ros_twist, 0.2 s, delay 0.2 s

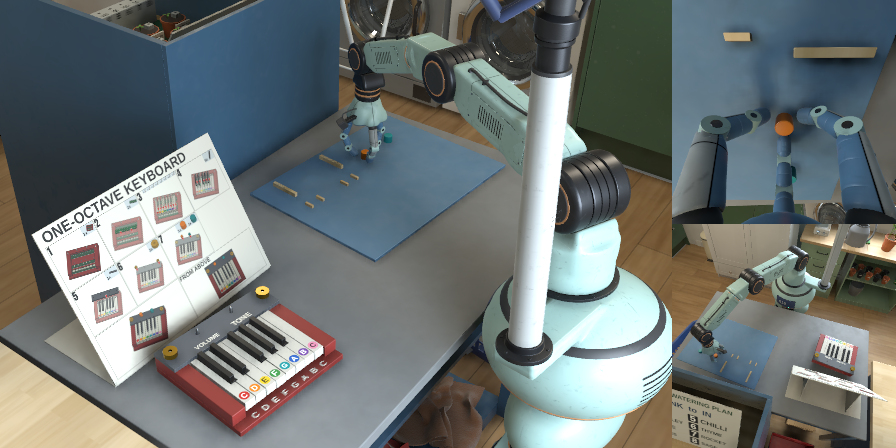R 665 -207 24, -1 0 -100, 90 -44 -1, 36, tips 0 -26 146, 22 13 146, -22 13 146. Base. Camera -574 1156 1140, 57 -58 -59, -71 -71 1

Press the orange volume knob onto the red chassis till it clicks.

twist: {linear: {x: 0.000, y: 0.000, z: 0.000}, angular: {x: 0.00, y: 0.00, z: 0.00}}
gripper: {position: 0.027}
thumb: {thumb_x: 0.000, thumb_y: 0.000, thumb_z: 0.000}
index: {index_x: 0.000, index_y: 0.000, index_z: 0.000}
middle: {middle_x: 0.000, middle_y: 0.000, middle_z: 0.000}
cmd_vel: {linear: {x: 0.000, y: 0.000}, angular: {z: 0.00}}
